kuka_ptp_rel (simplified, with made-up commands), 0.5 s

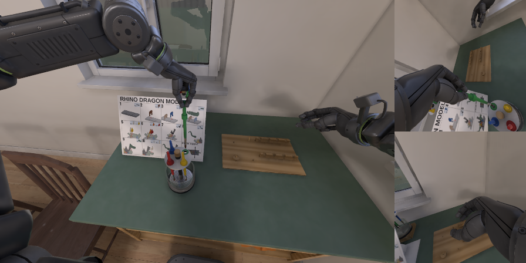R joints 124 86 -110 137 58 -55 115, 483 -247 1139, 44 63 -65, 82 -57 0, 26, tips 13 20 105, 20 59 106, 5 59 105, -8 34 56, -18 33 50. L joints 124 47 -96 112 107 -65 18, 460 90 1186, -1 3 -100, -66 75 3, 1, tips 13 -31 105, 19 -42 105, 5 -47 107, -8 -35 52, -18 -34 46. Torso joints 722. Base. Camera 135 10 1397, 71 10 -69, 14 -99 0

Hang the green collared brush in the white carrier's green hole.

R: PTP_REL {A1 0.08, A2 -0.01, A3 0.07, A4 -0.05, A5 0.18, A6 -0.05, A7 -0.11}
R: GRIP(26.4)
L: PTP_REL {A1 -0.69, A2 0.34, A3 -2.63, A4 2.20, A5 -2.28, A6 2.75, A7 1.25}
L: GRIP(0.0)
